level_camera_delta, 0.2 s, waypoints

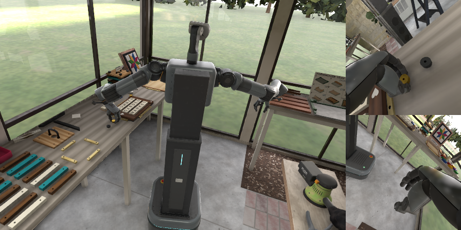R 776 806 1538, 2 100 -1, -94 2 34, 44, tips 17 17 124, 26 77 125, 6 77 124, -13 40 67. L -370 877 1352, 0 100 -1, -93 0 37, 22, tips 16 -26 123, 25 -65 125, 6 -64 124, -13 -40 65. Base. Camera 1744, 4 51 86, 100 -8 0

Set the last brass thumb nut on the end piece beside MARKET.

R500500500500500500499t500500500i500500500m500500500r500500499 L500500500500500500485t501495499i500502500m500501500r500500502 B500500500
